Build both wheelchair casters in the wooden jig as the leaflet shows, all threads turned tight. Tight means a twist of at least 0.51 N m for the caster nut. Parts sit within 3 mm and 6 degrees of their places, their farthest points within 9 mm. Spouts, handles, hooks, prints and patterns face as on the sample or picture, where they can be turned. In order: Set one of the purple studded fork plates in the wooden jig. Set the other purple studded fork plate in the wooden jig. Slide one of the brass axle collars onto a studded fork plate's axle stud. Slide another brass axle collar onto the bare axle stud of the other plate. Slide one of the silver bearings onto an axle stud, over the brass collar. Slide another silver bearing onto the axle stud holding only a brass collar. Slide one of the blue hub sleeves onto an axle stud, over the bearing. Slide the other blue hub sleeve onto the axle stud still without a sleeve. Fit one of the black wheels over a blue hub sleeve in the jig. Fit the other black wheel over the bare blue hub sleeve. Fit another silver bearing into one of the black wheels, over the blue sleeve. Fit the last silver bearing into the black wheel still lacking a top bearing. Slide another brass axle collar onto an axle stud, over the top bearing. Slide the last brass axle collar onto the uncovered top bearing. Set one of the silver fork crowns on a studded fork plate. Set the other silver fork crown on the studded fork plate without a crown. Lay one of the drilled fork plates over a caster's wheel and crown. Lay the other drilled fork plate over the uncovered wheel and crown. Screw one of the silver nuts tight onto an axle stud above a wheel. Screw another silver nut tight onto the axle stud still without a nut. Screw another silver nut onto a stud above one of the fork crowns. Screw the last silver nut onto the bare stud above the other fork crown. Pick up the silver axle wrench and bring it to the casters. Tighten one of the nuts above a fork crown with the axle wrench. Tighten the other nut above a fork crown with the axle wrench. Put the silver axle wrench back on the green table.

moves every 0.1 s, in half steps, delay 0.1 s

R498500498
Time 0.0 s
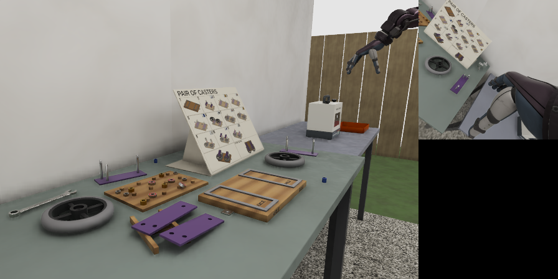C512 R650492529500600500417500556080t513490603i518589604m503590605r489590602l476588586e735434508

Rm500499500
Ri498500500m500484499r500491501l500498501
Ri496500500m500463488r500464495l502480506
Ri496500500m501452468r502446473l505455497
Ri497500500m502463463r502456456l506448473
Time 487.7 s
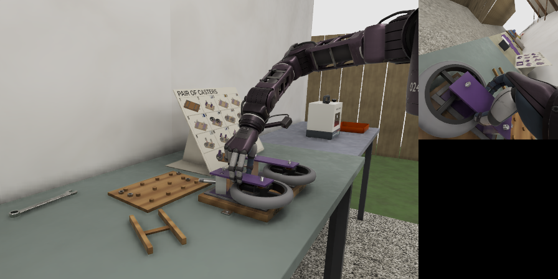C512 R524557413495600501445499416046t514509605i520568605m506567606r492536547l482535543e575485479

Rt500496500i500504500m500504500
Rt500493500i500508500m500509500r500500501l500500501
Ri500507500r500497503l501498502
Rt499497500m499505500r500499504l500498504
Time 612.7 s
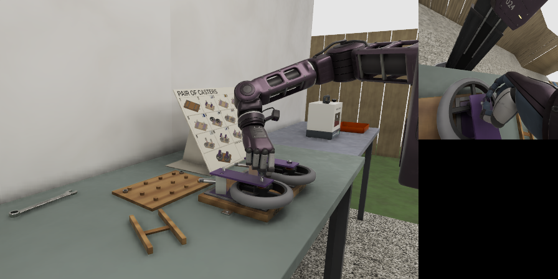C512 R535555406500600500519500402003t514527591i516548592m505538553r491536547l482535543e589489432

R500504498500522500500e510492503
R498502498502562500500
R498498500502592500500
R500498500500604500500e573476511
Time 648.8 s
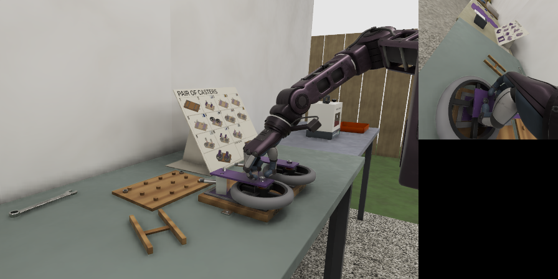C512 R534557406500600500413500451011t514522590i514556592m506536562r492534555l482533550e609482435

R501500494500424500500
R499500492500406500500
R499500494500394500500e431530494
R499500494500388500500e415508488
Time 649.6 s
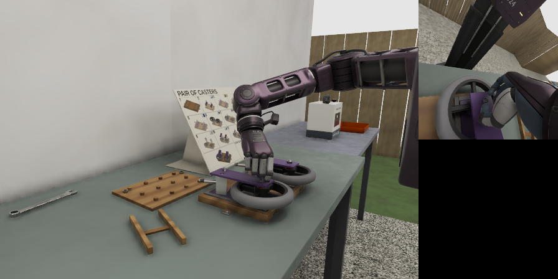C512 R534557405500600499529499404011t514522590i514556592m506536562r492534555l482533550e587494432

hold
hold
hold
hold
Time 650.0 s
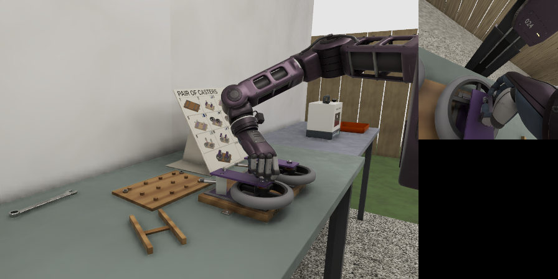C512 R535557405500600500552500415011t514522590i514556592m506536562r492534555l482533550e579486428

hold
R500498498t501505500i501495500
R502498500502500500500e494488497
Ri501495500
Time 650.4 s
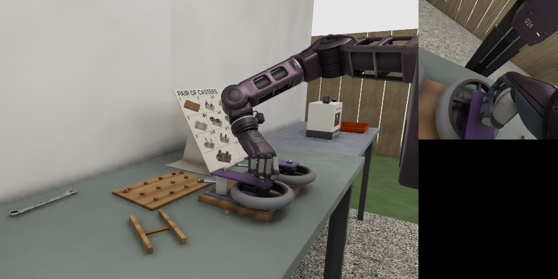C512 R535557405500600500552500414010t514523590i514555592m506536562r492534555l482533550e579486428

R502500498t500502500i500495500
Rt500497500i500495500
Ri501495500
R500500496t500499500i500499499
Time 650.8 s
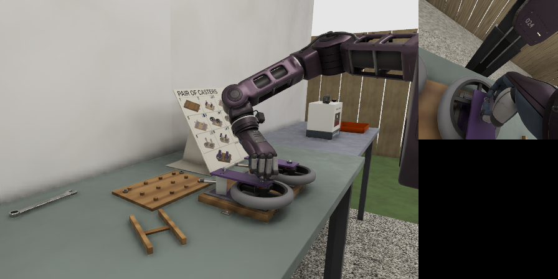C512 R535557405500600500552500414003t514526590i515549592m506536562r492534555l482533550e579485428

R498500498500508500500t500503499i500497498r500500499
R498500498500546500500t501506498i501496497m500500498r500500497l500500498
R496500500500588500500i501495497m500500497l501500498
R498500500500610500500t500506498i501493497e591510532
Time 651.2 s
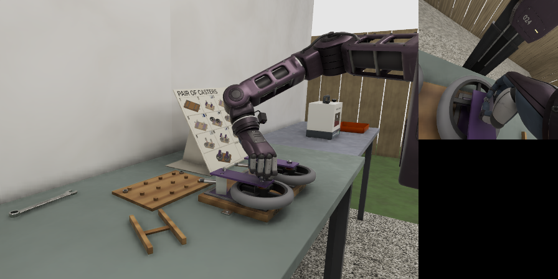C512 R535557405500600501541500409003t515526590i515548592m506536562r492534554l482533549e581485429

R498500502500616500500t500506498i501492496m500500497r500500498l501501498e601514529
R498500502500616502500m500500497r500500498
R500500502500610502500r500500498l500500498
R500500500500596500500m500500497r500500498l500500498e556468503
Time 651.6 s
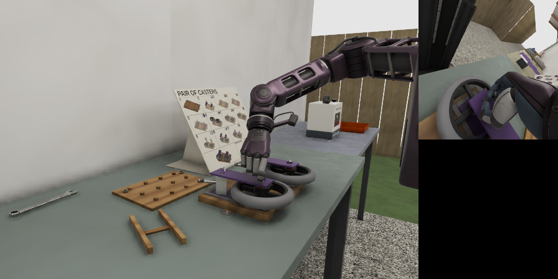C512 R534557406500600501463501407003t515527590i515548592m506536558r492534552l483533547e599486434

R500500500500582500500e536470499
R500500500500568502500m500500497r500500498l500500498e520470496
R500500498500558502500e505464493
R500500496498552500500e508480497
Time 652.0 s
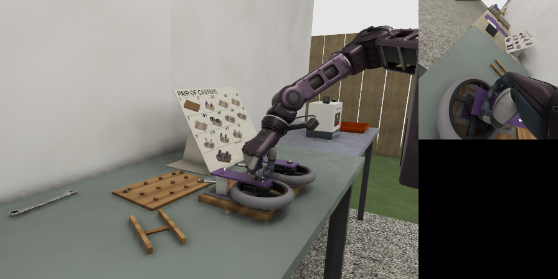C512 R534557406500600502417501444003t515527590i515548592m506536555r492534550l482533545e607479434

R502502496498548500500m500501499r500501499l500501499e520520504
R502502496498550500500
R502502498500558500500
R502500498500568500500
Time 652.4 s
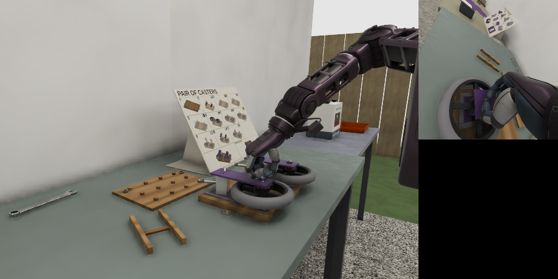C512 R534557406500600500403500476003t514526590i515548592m506537553r492534548l482534543e610481435

R502500500500578500500t502506498r499501499l500501499
R502502498500594500500e470542503
R502502498502604500500e434524498
R502502496502610500500e401490491
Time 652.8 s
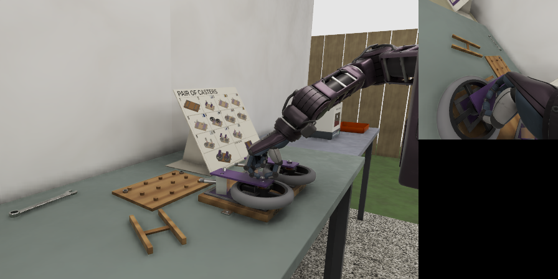C512 R535557407501600500405501530003t514527590i515548592m506537553r491535547l482535543e610491436

R501502494500604500500e369426470
R502500496502574500500e390412466
R502500498504536498500
hold
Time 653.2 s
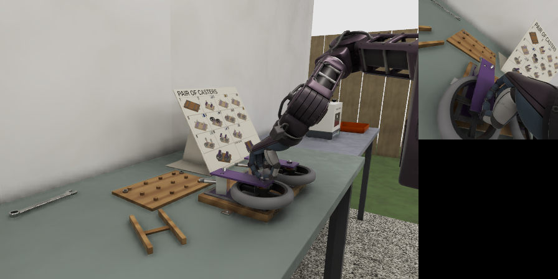C512 R535557407499600500444500583003t514527590i515548592m506537553r491535547l482535542e589481431

R502500500
hold
R500500498t500504499i501495497
Rt500501500i500499500e494490497
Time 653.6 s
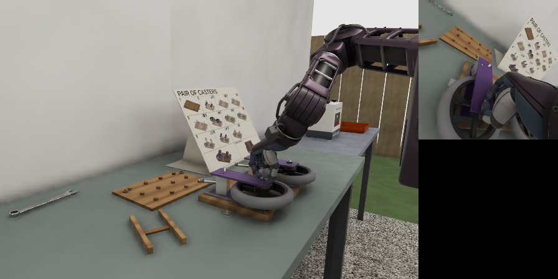C512 R535557407500600500448500585003t515526590i515547592m506537553r491535547l482535542e587480430

R500498498t500498500i500502500
Rt499496500i499504500
R500500498500482500500t499494501i499509500m500500501r500500501l500500501e512490501
R498500498500440500500t500498500m500499505r500498503l501498502
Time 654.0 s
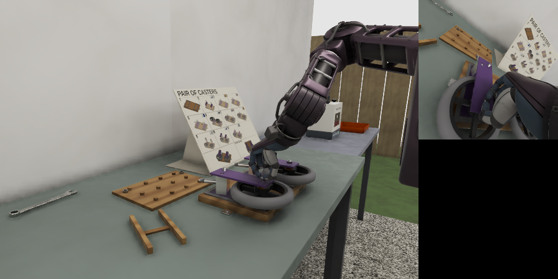C512 R535557407500600500448500586005t514525590i515549592m506537553r491535547l482535542e586479430

R498500496500404500500m500499507r500499505l500499503e591500524
R498498496500390500500i500501499l501498505e611526528
R498498498500392500500m500500505r500500502e606538523
R498498500500402500500r500500502e577530511
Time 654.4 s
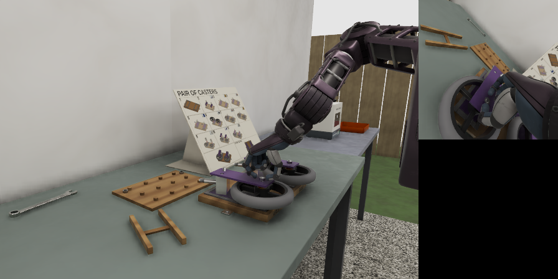C512 R535557406501600500411501545011t514523590i514556592m506536559r491534551l482534546e601479434

R496500498500416500500l500500502e543512504
R496500496498430502500r500500502e514494499
R498500496498440502500r500500502e502484498
R498498498500448502500l500500501e496488498
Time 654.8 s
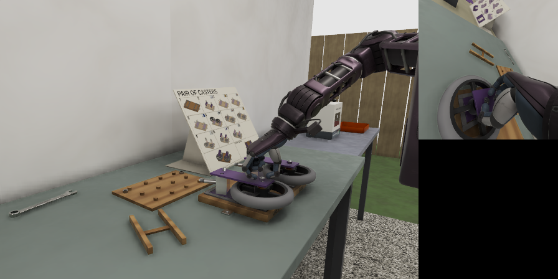C512 R534557406501600500401501485010t514523590i514556591m506536562r491534553l482533549e611482435

R498498498502450500500e498510502
R498500498502450500500r500500501
R500502496500444500500
R500500496500436500500
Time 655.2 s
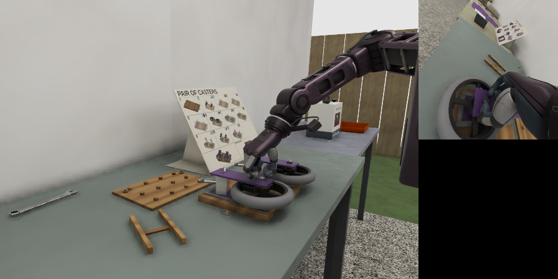C512 R534557406500600501413501451010t514523590i514556591m506536562r491534555l482533550e610483435

R501498494500424498500
R499500494500408498500
R499500492498394500500e433532494
R499500494498386500500e415512488
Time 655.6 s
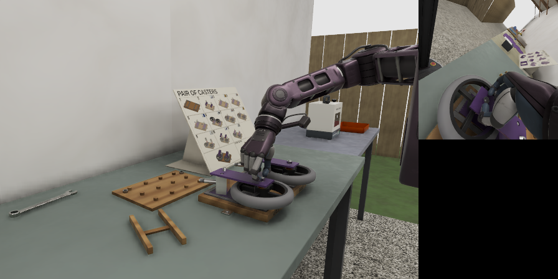C512 R534557406501600501450501413010t514523590i514556591m506536562r491534555l482533550e605492435

R501500494500384500500
R501500494502384500500
R504500496502400500500
R502498500502442498500e433434470
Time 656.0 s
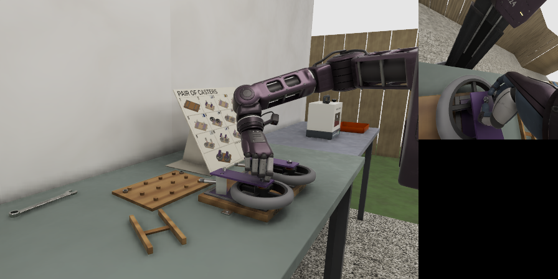C512 R534557405500600500529500404010t514523590i514556591m506536562r491534555l482533550e587494432

hold
R502500500502498500500
hold
Rt500503500i500497500
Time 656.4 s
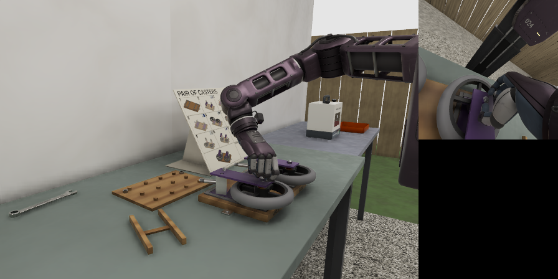C512 R535557405500600500552500415010t514523590i514556591m506536562r491534555l482533550e579486428

R500498498t500505500i500495500
R502496498500500502500
R504498498i500495500
Ri500495500
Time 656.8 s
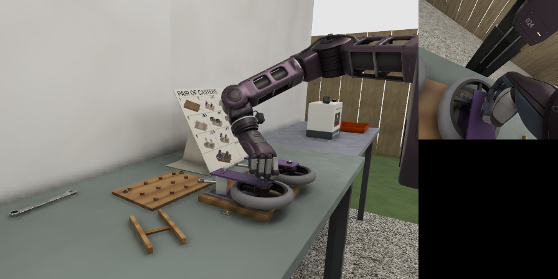C512 R535557405500600500552500415005t514527590i515552591m506536562r491534555l482533550e579486428

R500502496t500497500
R500502496i500495500
Rt500500499i500499499
R500500498502504500500t501504499i501497498m500500499r500500499l501500499
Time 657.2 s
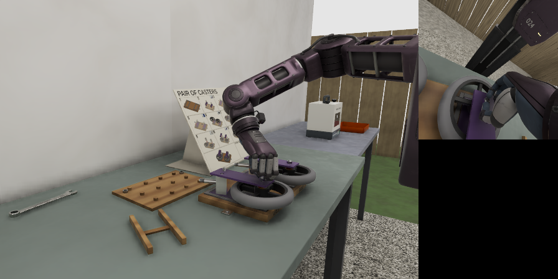C512 R535557405499600500552500415004t514525590i515548592m506536562r491534555l482533550e580486428

R498500500500538500500t501506498i501496497m500500497r500500497l501500498
R498500500500580500500e554496521
R498500500500608500500t501506498i501494497m500500497l501500498e583504529
R498500500500616500500i501493497m500500497r500500498l501500498
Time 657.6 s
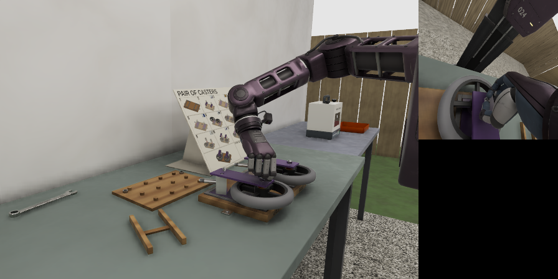C512 R535557405500600501527501404003t515527590i516548591m506536559r491534553l482533548e585486431

R498500502498614502500r500500498e592498520
R498500502500612502500m500500497r500500498l500500498
R498500502500600502500e563474504
R498500500498584502500t500506498m500500497r500500498l500500498
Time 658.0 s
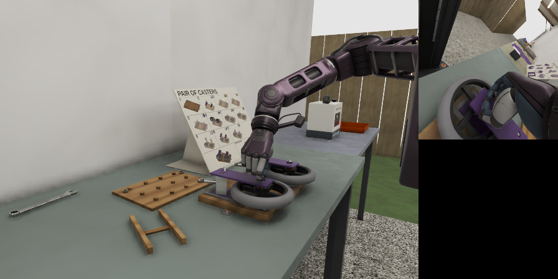C512 R535557406500600502442501419003t515527590i515548592m506536556r492534551l483533546e605483435

R498500500498570502500e516460495
R500502500500560500500e497452490
R500502498498550500500m500501499r500501498l500501499e493462491
R502502496498542498500e512498501
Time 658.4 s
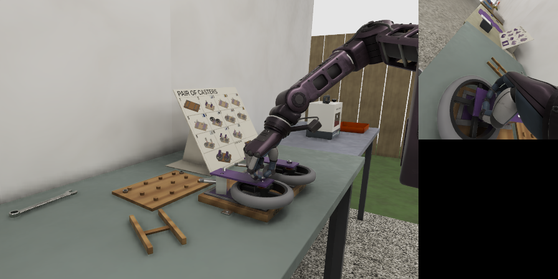C512 R534557406499600501413500451003t515527590i515548592m506536554r492534549l482533544e606476433

R502502496498542498500e535552513
R500502500500550500500
R500502502502560500500
R500502502502572500500
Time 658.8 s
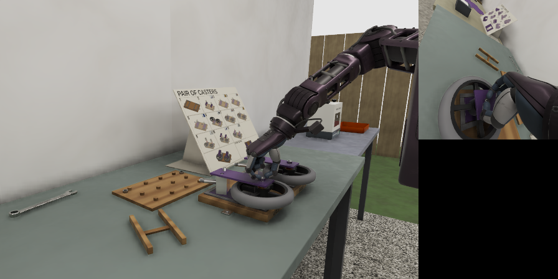C512 R535557406500600500402500481003t514527590i515548592m506537553r492534548l482534544e611481435

R502502502500586502500
R502502502500600502500e458540500
R502502502500608500500e421512495
R502502498500608500500e384462482
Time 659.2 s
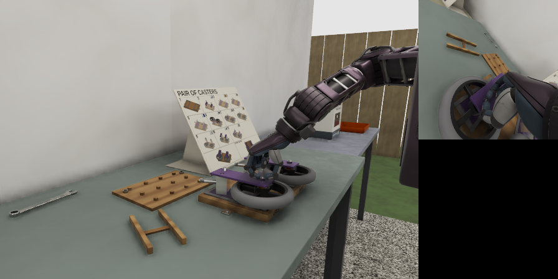C512 R535557406500600500407500538003t514527590i515548592m506537553r492534548l482534544e609492436

R502502498500596500500e370414465
R502500500502558500500e411426468
hold
hold
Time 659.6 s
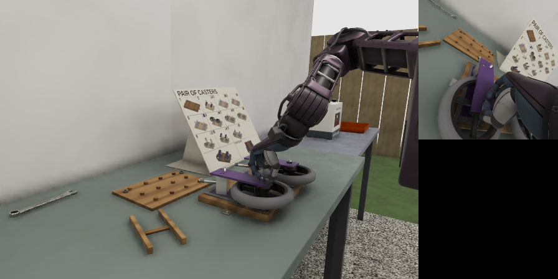C512 R535557406499600500447499585003t514527590i515548592m506537553r492534548l482534544e588481431

hold
hold
Rt501505498i501494496r500501499e493492495
R502498498t500502500i500498499
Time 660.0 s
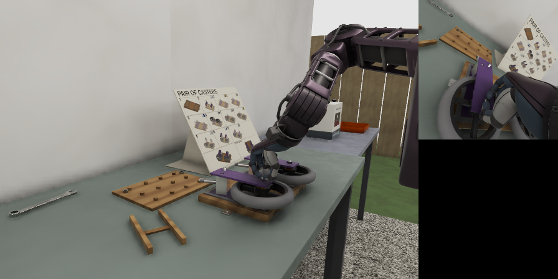C512 R535557407499600500448499585003t514527590i515548592m506537553r492534548l482534544e587480430

Rt500499500i500501500r500499500
R500500498500494500500t500497500i500503500r500499500
R500500498500456500500t499494501i499505500e533486507
R498500498500412498500t500496500i499508500m500499504r500500503l500499503e574490517
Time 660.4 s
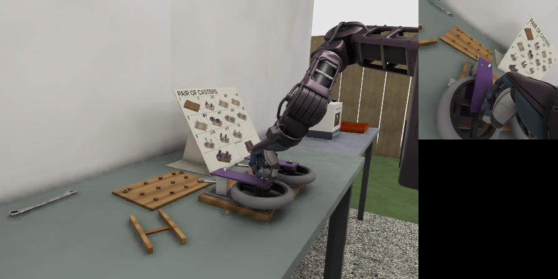C512 R535557407499600500447499585004t514526590i515549592m506537553r492534548l482534544e587479430

R498498498500390498500t500499500i499506500m500499506r500499503e609516526
R498500498500388500500m500499507r500500506e613538524
R498498498500400502500m499500505l500501503e588532514
R496498496500412502500m499500504r500500503l500500503e553518505
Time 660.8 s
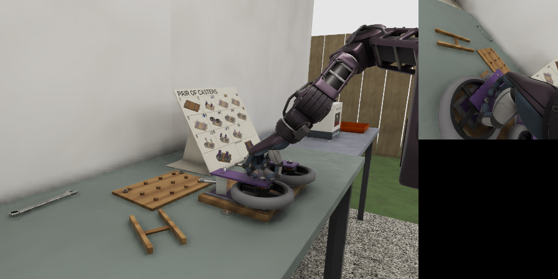C512 R535557407501600500405501532010t514523590i514556592m506536558r492533551l482533546e605480434

R496498496500426502500r500500502e522496500
R496500496500438500500i500499499e496480496
R498498498500446500500l501500501e486476495
R498500498502450500500e490496499
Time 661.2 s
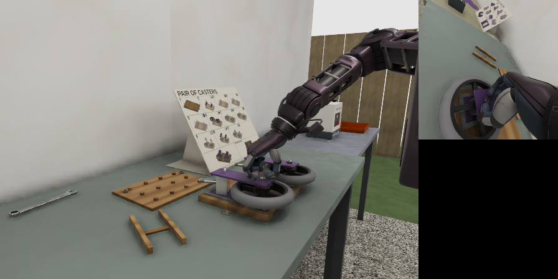C512 R535557406500600500402500478010t514523590i514556592m505536562r492534555l482533549e610481435

R498500498502450502500
R500500496500446500500
R500500496500440500500
R499500494500430500500
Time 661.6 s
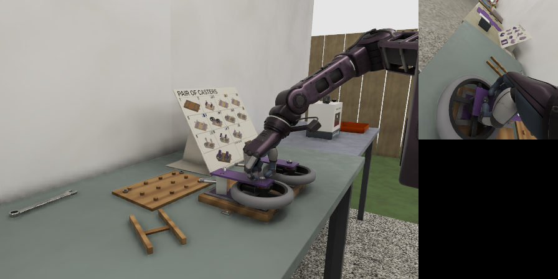C512 R534557406500600501417500445010t514523590i514556591m505536562r492534555l483533550e609483435

R499500494500412500500
R499500494500396500500e439538495
R501500494500388500500e421516489
R501500494502384500500e408502482
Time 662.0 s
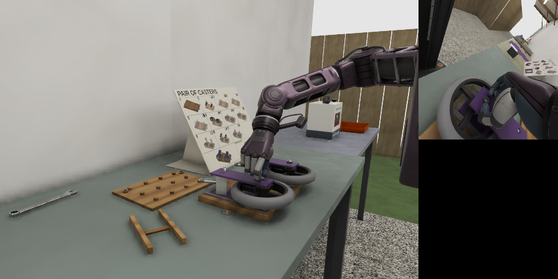C512 R534558406500600501462500407010t514523590i514556591m505536562r492534555l483533550e603493435

R501498494502384500500
R504500496502390498500
R504500498502430498500e429444470
R500498500502472500500
